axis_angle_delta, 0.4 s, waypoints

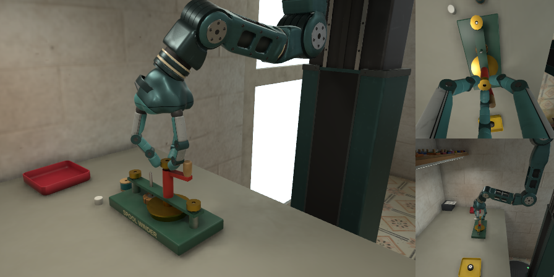R 409 2 132, 0 0 -100, -90 43 0, 20, tips 0 -18 152, 15 9 152, -17 10 151. Base. Camera 628 484 340, -51 -80 -31, -84 54 0

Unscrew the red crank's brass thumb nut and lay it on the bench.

position: 0.0 0.0 0.2; rotation: 0.01 0.00 -1.00 14.5; gripper: 2.3; thumb: 0.0 -0.1 0.0; index: 0.1 0.0 0.0; middle: -0.1 0.0 0.0
base: 0.0 0.0 0.0
